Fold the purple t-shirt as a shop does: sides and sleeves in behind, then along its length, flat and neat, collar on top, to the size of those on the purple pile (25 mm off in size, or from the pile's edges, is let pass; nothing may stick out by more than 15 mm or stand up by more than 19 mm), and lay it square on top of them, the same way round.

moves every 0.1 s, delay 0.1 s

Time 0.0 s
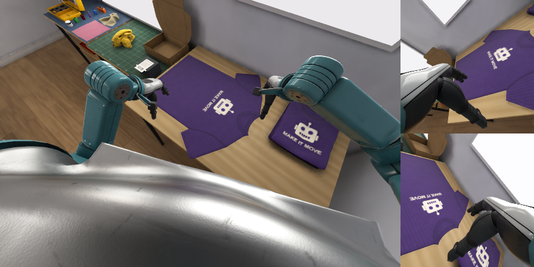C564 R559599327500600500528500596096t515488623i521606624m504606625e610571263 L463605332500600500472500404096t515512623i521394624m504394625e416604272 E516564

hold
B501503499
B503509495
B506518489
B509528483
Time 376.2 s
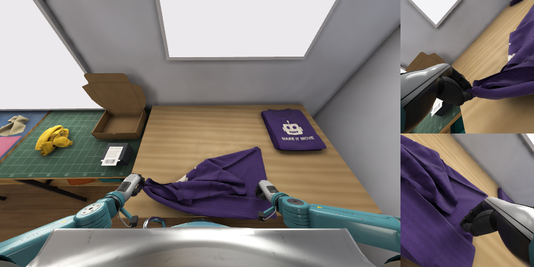C552 R568664289500600495503505600000t514549622i522552626m504549625e626577244 L438649295501599517492517402000t511457623i521445625m505443625e377580227 E500552

Rt500500499i500496499m499500500
R501500499t500497500i500499500m499503501
R502500498501501500500t499493500i500502500m499504501
R504500496502502500500t499485502i501509502m499510502
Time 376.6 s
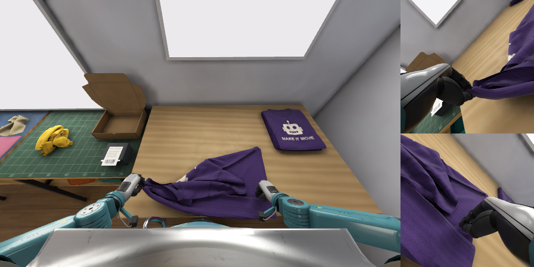C552 R568664289500600495504505600000t514548621i524550626m503548625e626577244 L438649295501599517492517402000t511457623i521445625m505443625e377580227 E500552

R505500495503502500500t499489502i501507502m499507502
R506500495504503500500t500488502i501511502m501509501
R506500495504503500500t500497501i500509502m501503500
R506500495503503500500t501493501i500509500m501507500
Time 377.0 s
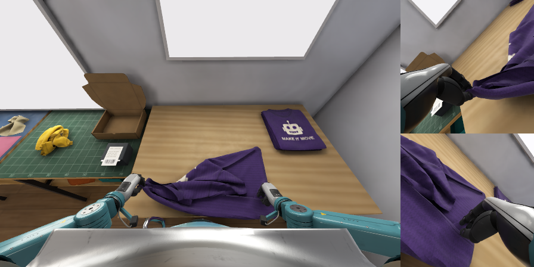C552 R570664287500600500507500600008t512534623i524556627m502558626e626576241 L438649295501599517492517402000t511457623i521445625m505443625e377580227 E500552

R505501496503503500500t501499500i499506500m501501499
R503504497t501494500i499508499m501506499
R502507497502502499500t501493500i499508498m501508499
R501508498
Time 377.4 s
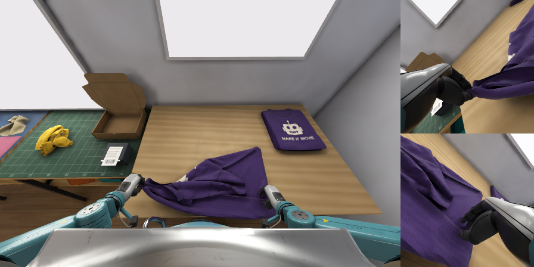C552 R572665285500600504511496599019t513530623i523565627m504563625e627576239 L438649295501599517492517402000t511457623i521445625m505443625e377580227 E500552

R500508499i499503499
R500507500t501499501i499500500m500501500
R500506500
R500504500
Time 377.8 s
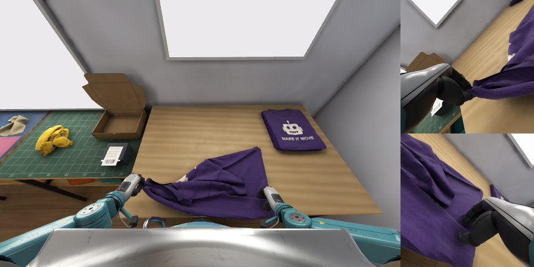C552 R572668285501600505512495599029t514525624i522569626m504569625e625579239 L438649295501599517492517402000t511457623i521445625m505443625e377580227 E500552

R500503500
hold
Rt501500500
hold
hold
R500501500
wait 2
R500501499502500500500m500499500
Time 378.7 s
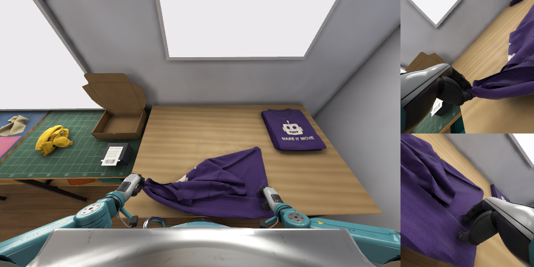C552 R572669285501600505512495599029t515525624i521569626m504569625e625579239 L438649295501599517492517402000t511457623i521445625m505443625e377580227 E500552

R500501499503500500500t501501500i500498500m500501500
R499501499503500500500i500499500m500499500
R499501499503500500500t501502500i500498500m500497500
R500501498t501508498i499494498m500497499
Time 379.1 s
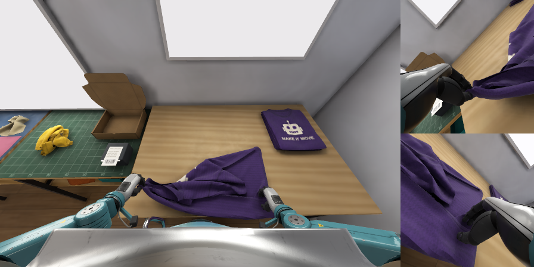C552 R572669285501600508512492599028t515526624i521567626m504569625e625580238 L438649295501599517492517402000t511457623i521445625m505443625e377580227 E500552

R500501498t502518495i499487496m500494498
R500501499t503528490i499481493m500491497
R500501499t503529487i499481492m500490496
R500500498t503522489i500485494m500492497
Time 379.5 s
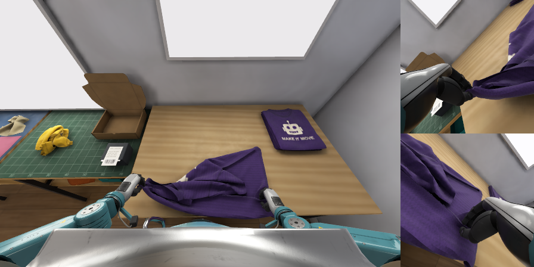C552 R572669284501600509512491599003t516541620i520556622m504562623e625580238 L438649295501599517492517402000t511457623i521445625m505443625e377580227 E500552

R500500498t503520490
R500500498t503519491i500485494m501496500
Rt502518492i498485494
R499500499t502515494i497486495
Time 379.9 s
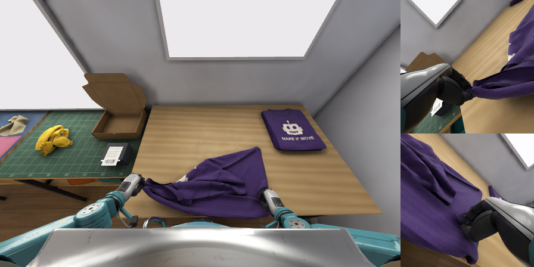C552 R572670283501600509512491599000t516544620i523557623m504556621e625580237 L438649295501599517492517402000t511457623i521445625m505443625e377580227 E500552

R499500498m500498500
Rt502514495
R500501498t503515493i499484494m500497499
Rt503516493
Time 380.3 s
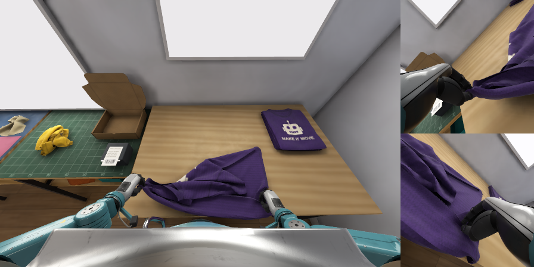C552 R572670283501600509512491599000t515544621i521557624m505555622e625580237 L438649295501599517492517402000t511457623i521445625m505443625e377580227 E500552

R500500498t503520490i499481492m500495498
R500500498t504525487i497478490m500493497
R500500498t504526486i495478489m500492497
Rt505528484i493479489m501491496
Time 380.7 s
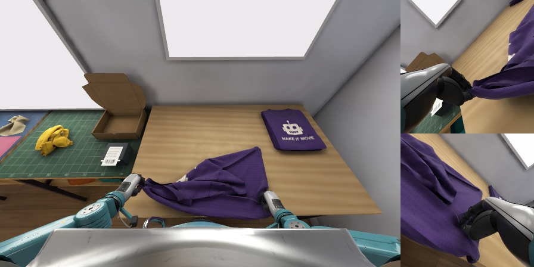C552 R572670282501600509512491599000t515545621i526553624m504555623e625580237 L438649295501599517492517402000t511457623i521445625m505443625e377580227 E500552

R500500498i495477488m501490496
Rt506528484
Ri497476488
hold
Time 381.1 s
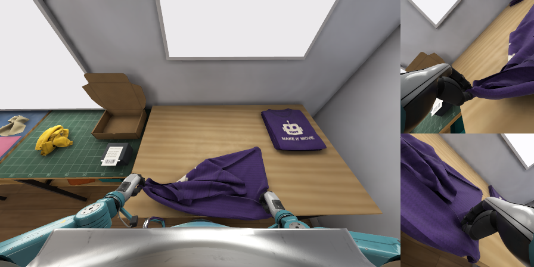C552 R572670281501600509512491599000t514546621i522554625m504555623e625580236 L438649295501599517492517402000t511457623i521445625m505443625e377580227 E500552

Rt507529483i498475487m500490495
Ri497475487m500489495
hold
Rt507530483
hold
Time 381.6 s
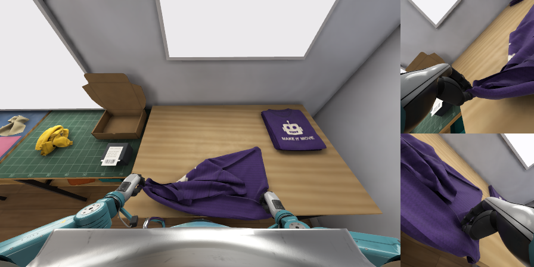C552 R572670281501600509512491599000t513545621i522554625m502554624e625580236 L438649295501599517492517402000t511457623i521445625m505443625e377580227 E500552

R500497501i497475486
R500494502t507531482i497474486m503489495
R500492503
R500492503
R501492502m501488494
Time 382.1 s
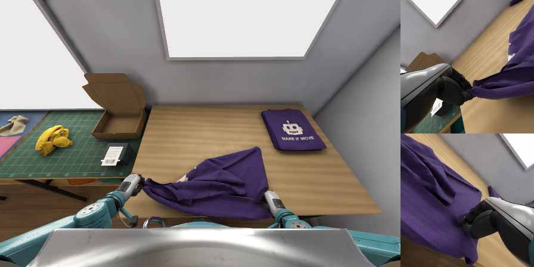C552 R571668282501600509512491599000t514546621i522554625m504554624e625579237 L438649295501599517492517402000t511457623i521445625m505443625e377580227 E500552

R500493502m500488494
R500496501
hold
hold
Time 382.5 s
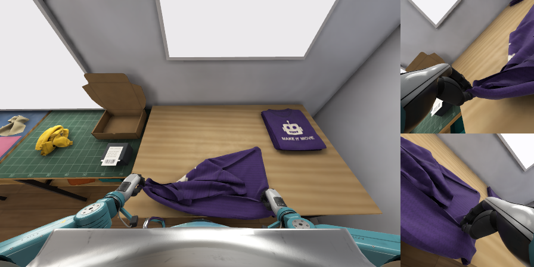C552 R572665283501600509512491599000t514546622i522554625m504554624e626577237 L438649295501599517492517402000t511457623i521445625m505443625e377580227 E500552

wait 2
R500499501
R500499503
R501498505
R501497507
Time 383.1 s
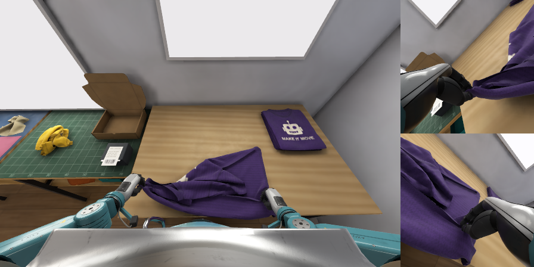C552 R572665284501600509512491599000t513546622i522554625m503554624e626577237 L438649295501599517492517402000t511457623i521445625m505443625e377580227 E500552

R501496508
R501496510
R502497510
R502499510499500500500e500498508
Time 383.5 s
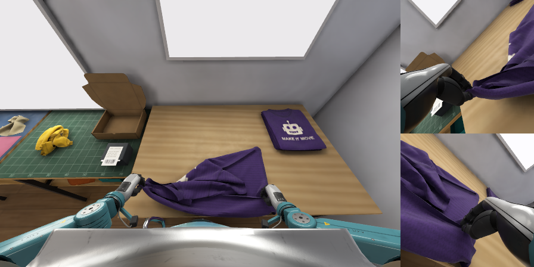C552 R572663287501600509512491599000t513546622i522554625m503554624e627577238 L438649295501599517492517402000t511457623i521445625m505443625e377580227 E500552

R502500510
R501500510
R501501510
R501503510
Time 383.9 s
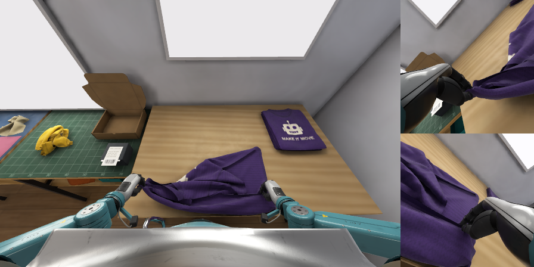C552 R573663291501600508511492599000t513546622i522554625m503554624e627576241 L438649295501599517492517402000t511457623i521445625m505443625e377580227 E500552

R502504510499500500500
R501505510
R501505509
R501504507
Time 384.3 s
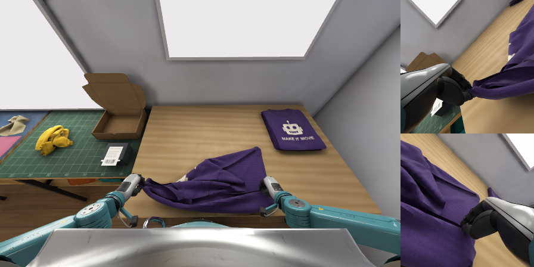C552 R573665296501600507511493599000t513546622i522554625m503554624e626577242 L438649295501599517492517402000t511457623i521445625m505443625e377580227 E500552

R500503504
R500502502
R500501501
hold
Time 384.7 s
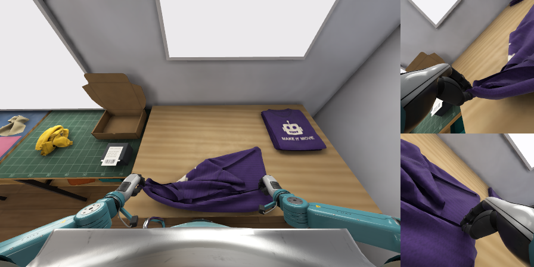C552 R574666297501600507511493599000t513546622i522554625m503554624e625578243 L438649295501599517492517402000t511457623i521445625m505443625e377580227 E500552

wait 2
R500503501499500500500
R500505501
R500506501
R501506501i497474486
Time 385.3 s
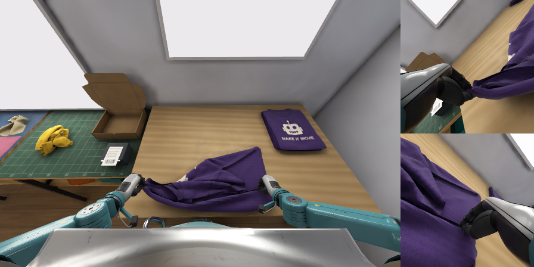C552 R573667298501600507511493599000t513546622i522554625m503554624e625579243 L438649295501599517492517402000t511457623i521445625m505443625e377580227 E500552

Rt505522489i498480491m502491496
R500501499t503505498i499493497m501498499
R500500498t502490503i500505500m501505501
Ri500503500m500503501
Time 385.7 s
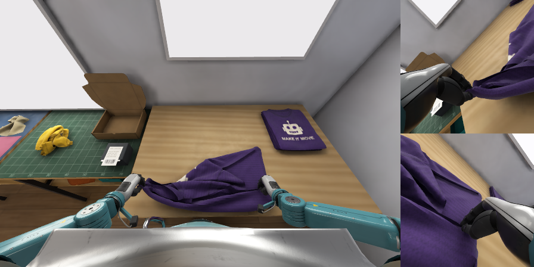C552 R574669298501600506511494599000t514545622i521554626m504554625e624580243 L438649295501599517492517402000t511457623i521445625m505443625e377580227 E500552

R500500499t501485502i500508499m500508500
R500500499t500493501i500503500m500502500
R500499498t500493500i500507500m500506500
hold
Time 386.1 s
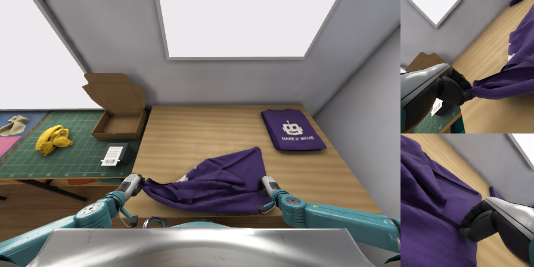C552 R574669297501600506511493599013t515532624i521561625m504561625e624579243 L438649295501599517492517402000t511457623i521445625m505443625e377580227 E500552

hold
Ri500501500
hold
hold
R500498500t500499500i500501500m500501500
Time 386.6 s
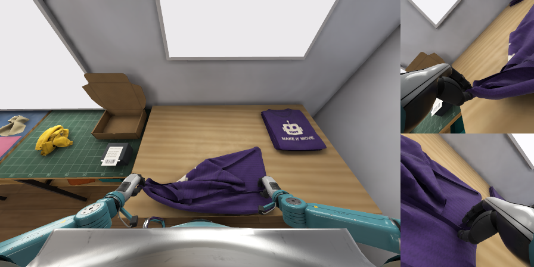C552 R574668297501600506511494599020t515529624i521565625m504564625e624579243 L438649295501599517492517402000t511457623i521445625m505443625e377580227 E500552

R500495500t500497500i500502500m500503500
R500491499
R501488497t500497500i500502500m500503500
R502487494t500497500i500503500m500503500
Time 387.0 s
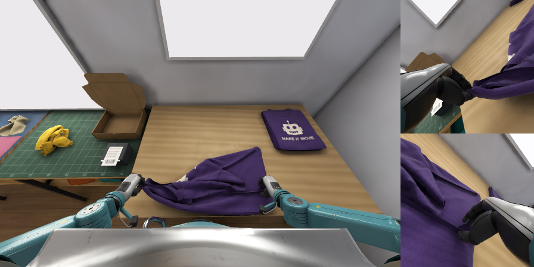C552 R574666296501600507511493599025t515527624i521567625m504567625e625578243 L438649295501599517492517402000t511457623i521445625m505443625e377580227 E500552

R502487491i500503500
R502488488500499500500t500496500i500504500m500504500
R504489485500498500500t500497500m500502500
R504492482500498500500t500496500i500504500m500504500
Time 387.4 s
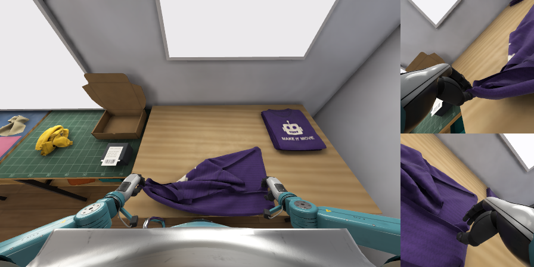C552 R575660292501600507510493599032t515523624i521570625m504571625e628574241 L438649295501599517492517402000t511457623i521445625m505443625e377580227 E500552

R504494481500498500500m500502500
R504498481t500496500i500504500m500504500
R504501483499499500500i500502500m500502500
R503503484499499500500t500496500i500503500m500503500
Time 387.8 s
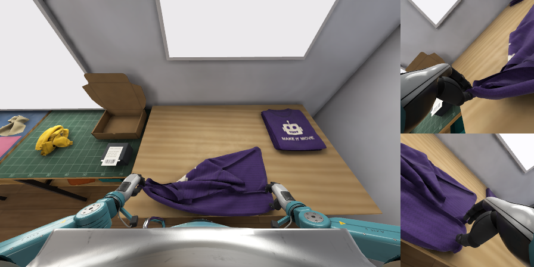C552 R576658284501600507508493599040t515519624i521575625m504575625e630569238 L438649295501599517492517402000t511457623i521445625m505443625e377580227 E500552

R503503486499499500500m500502500
R502504490499499500500i500502500m500502500
R501503494
Rm500501500
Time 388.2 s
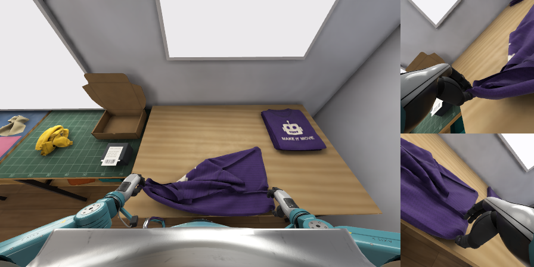C552 R577660279501600505507495600046t515517624i521577625m504577625e631568236 L438649295501599517492517402000t511457623i521445625m505443625e377580227 E500552

hold
hold
R500501498501500500500t501498500i500502500m500501500
R499502496504500500500t501497500i500503500m500502500
R498504492507499500500t500495500i500505500m500505500
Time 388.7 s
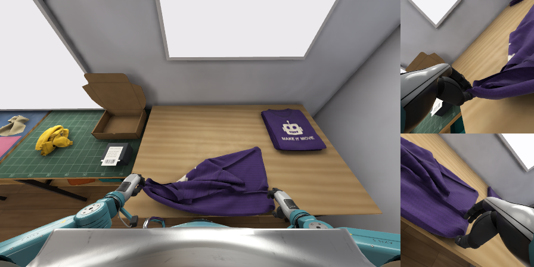C552 R577660278500600506507494600047t515516624i521578625m504578625e631568236 L438649295501599517492517402000t511457623i521445625m505443625e377580227 E500552

R497507490509499499500t500498500i500502500m500502500
R496508489510499499500t500494500i500505500m500506500e494514495
R496509490511499500500t500498500i500502500m500502500
R497510492509499500500t500495500i500505500m500505500
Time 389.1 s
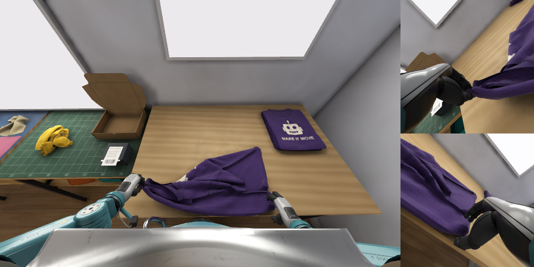C552 R576662275501598518505482598055t515512624i521582625m504582625e629572233 L438649295501599517492517402000t511457623i521445625m505443625e377580227 E500552

R498511494507500500500t500498500i500502500m500502500
R499511497506500500500t500496500i500503500m500503500
R500512497505500500500t500498500
R500513498504500499500t500498500i500502500m500502500
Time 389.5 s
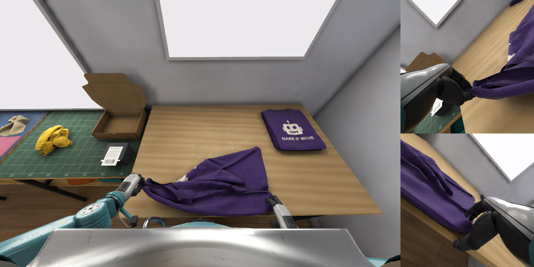C552 R575666273501596529505471596063t515508624i521586625m504586625e626577231 L438649295501599517492517402000t511457623i521445625m505443625e377580227 E500552

R499512499503500499500
R500509500502500500500
R501505500
hold
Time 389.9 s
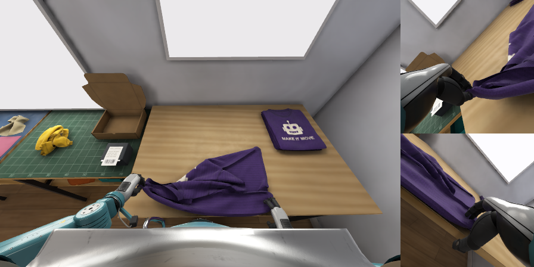C552 R575671273502594534504466594067t515506624i521588625m504588625e623582230 L438649295501599517492517402000t511457623i521445625m505443625e377580227 E500552

R500501500
hold
hold
R500501500
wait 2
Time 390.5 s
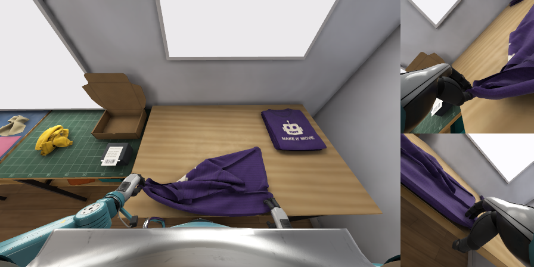C552 R575672273502594534504466594067t515506624i521588625m504588625e623582230 L438649295501599517492517402000t511457623i521445625m505443625e377580227 E500552

hold
hold
R500501500m501500500
R500502500
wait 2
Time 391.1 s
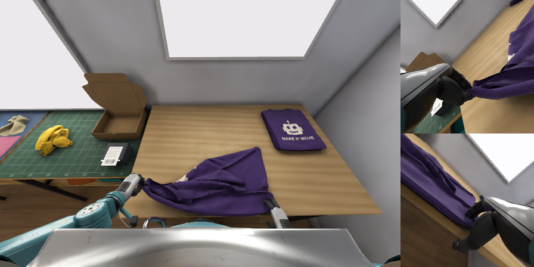C552 R575672273502594534504466594067t515506624i521588625m505588625e623582230 L438649295501599517492517402000t511457623i521445625m505443625e377580227 E500552

Rm500499500
hold
hold
R500501500
R500502500m499499500
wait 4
R500501499
R500501498500500500500
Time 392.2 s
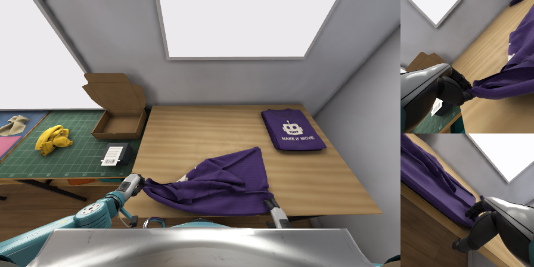C552 R575673273502594534504466594067t515506624i521588625m504588625e623583230 L438649295501599517492517402000t511457623i521445625m505443625e377580227 E500552

R500501496501500500500
R500501494m501498500
R501501493501500500500
R501501492502500500500
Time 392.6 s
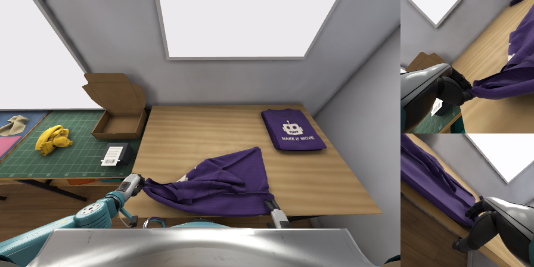C552 R575673271502594535504465593067t515506624i521588625m504589625e622583229 L438649295501599517492517402000t511457623i521445625m505443625e377580227 E500552

R500502491502500500500
R500502491502500500500m500498501
R500501491
R501501492502500500500
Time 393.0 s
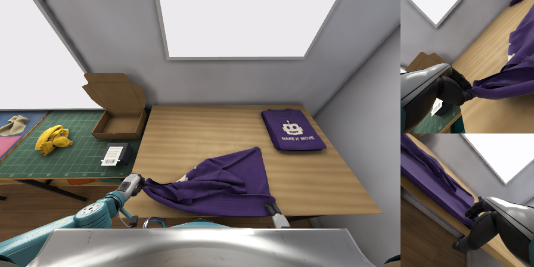C552 R575673268502592538504462592067t515506624i521588625m505589625e622584227 L438649295501599517492517402000t511457623i521445625m505443625e377580227 E500552

R501502492m500497500
R501502491502501500500
R501502491502501500500m499497499
R501502491502500500500
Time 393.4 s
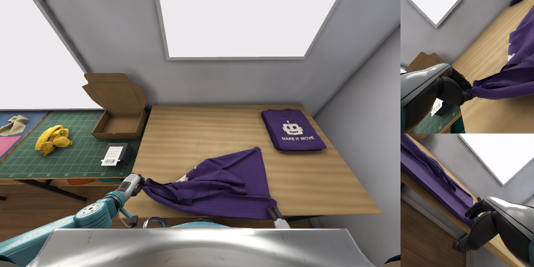C552 R576673265502591541504459591067t515506624i521588625m505589626e621585225 L438649295501599517492517402000t511457623i521445625m505443625e377580227 E500552

R500501492m499497499
R500501494501500500500m500497500
R501501496
hold
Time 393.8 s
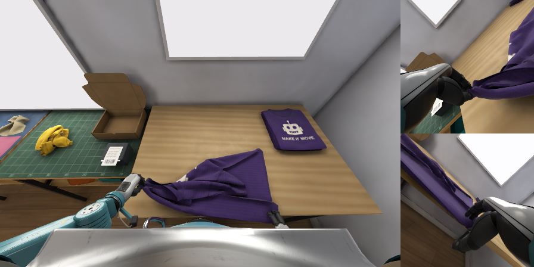C552 R576674261502590543504457590067t515506624i521588625m504588625e620586224 L438649295501599517492517402000t511457623i521445625m505443625e377580227 E500552

R500501499
hold
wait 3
R500500499501500500500
R500499499503500500500i500499500m500497500
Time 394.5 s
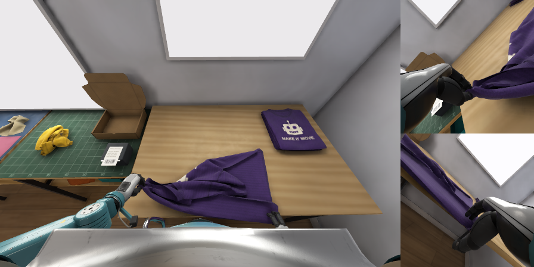C552 R576674261502590544504456590067t515506624i521588625m504588625e620586223 L438649295501599517492517402000t511457623i521445625m505443625e377580227 E500552

R500499500505500500500
R500498500507500500500t500501500
R500498501510500500500i500499500
R500499501512500499500t500503500i500498500
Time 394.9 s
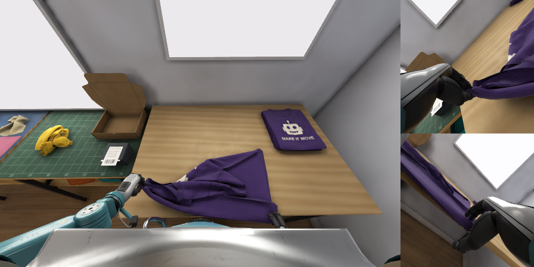C552 R576673261502586551504449586065t515506624i521587625m504585625e618588222 L438649295501599517492517402000t511457623i521445625m505443625e377580227 E500552

R500500502513500499500t500506500i500496500m500498500
R500500502513500500500t500502500i500498500m500499500
R500502502513500500500t500505500i500496500m500498500e483515500
R500504503513501499500t500502500m500498500
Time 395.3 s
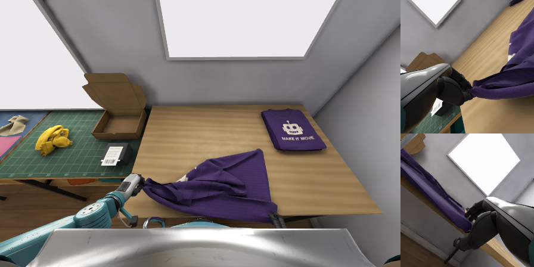C552 R576672262503575566504433575059t515510624i521584625m504584625e613593220 L438649295501599517492517402000t511457623i521445625m505443625e377580227 E500552

R500506505513501499500t500506500i500496500m500498500
R500507505513500499500t500501500i500498500m500498500
R499506506512500499500t500506500i500496500m500497500
R499504507510500500500t501516498i499489499m500493499
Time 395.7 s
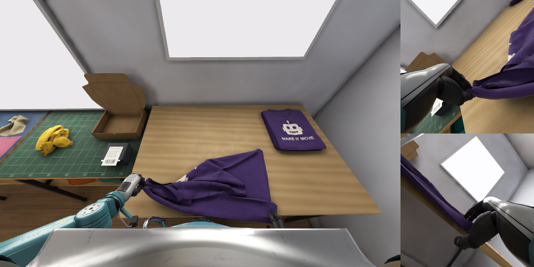C552 R576675265504560580503420560052t515514624i521580625m504581625e603601220 L438649295501599517492517402000t511457623i521445625m505443625e377580227 E500552

R500501508508500500500t500503500i500496500m500496500
R500498508506500500500t500506499i500495499m500496499
R500497506t499495501i500502501m500498501
R500498504502501500500m500498500
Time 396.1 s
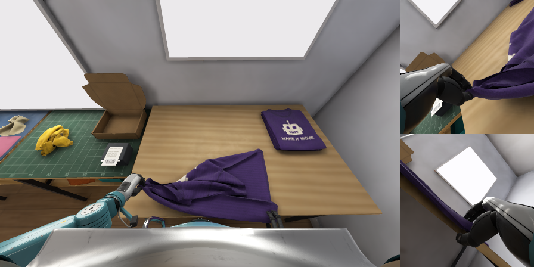C552 R576674268504551586503414551037t515522624i521573625m504576625e597605221 L438649295501599517492517402000t511457623i521445625m505443625e377580227 E500552

hold
hold
hold
R500499500t500501500i500498499m500499500
R500497500t500502500i500497500m500498501
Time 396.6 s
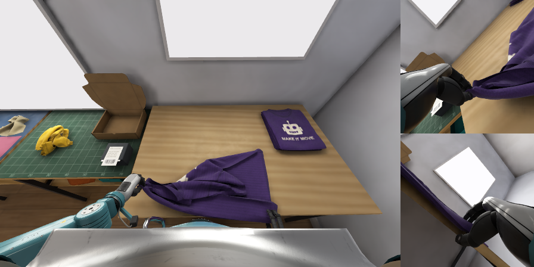C552 R576674269504550586503413550041t515519625i521575626m504574625e596605221 L438649295501599517492517402000t511457623i521445625m505443625e377580227 E500552

R499497499t501506499i500495499m500499500
R499497499t500503500i500498500m500498500
R499497499t500506499i500496499m500497499
R499496500t501512498i500492499m500495499
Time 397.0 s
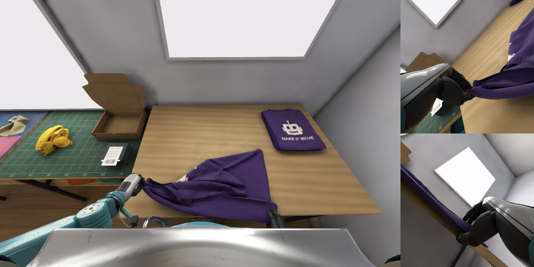C552 R576673269504550586503414550034t515523624i521571625m504573625e597605221 L438649295501599517492517402000t511457623i521445625m505443625e377580227 E500552

R500496500t500501500i500499500m500499500
R500497499t501509498i500494499m500496499
R500497499t499496501i500501501m500499501
R500497499t500502500i500498500m500499500
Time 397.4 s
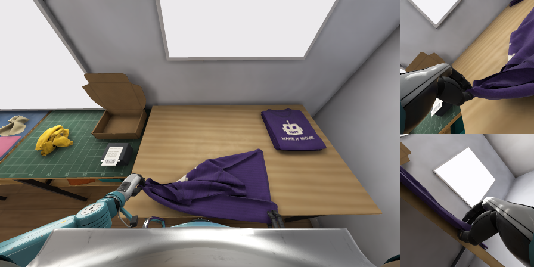C552 R575671268504550586503414550024t516529623i521567625m504569625e599604221 L438649295501599517492517402000t511457623i521445625m505443625e377580227 E500552

R500497500t501513497i500491498m500495499
R499497500t500500501i500498500m500496500
R499497499t500503500i500497500m500498500
R500497499t501513495i500491497m500494498
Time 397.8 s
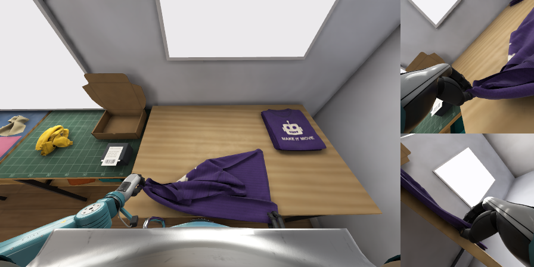C552 R575670268504550586503414550010t516537622i521560624m504565624e600603221 L438649295501599517492517402000t511457623i521445625m505443625e377580227 E500552

R500497500t503529487i499481492m500489496
Rt504531483i499479490m500488495
R500499500t503527485m500491496
R500499500i500480491m501492497
